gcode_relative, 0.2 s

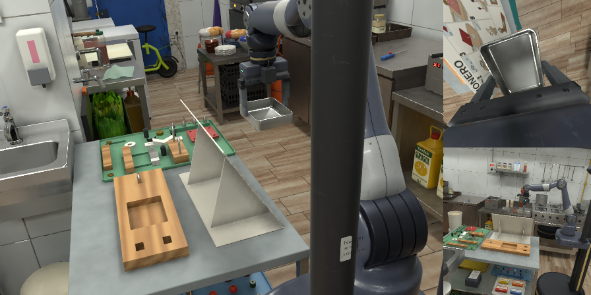R 554 -9 1170, 1 -1 -100, -1 -100 1, 99. Base. Camera -397 360 1556, 87 -22 -43, -29 -95 -8

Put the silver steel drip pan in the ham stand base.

G91 G1 X12.2 Y50.2 Z18.0 A0.0 B0.0 C0.0 S91.6
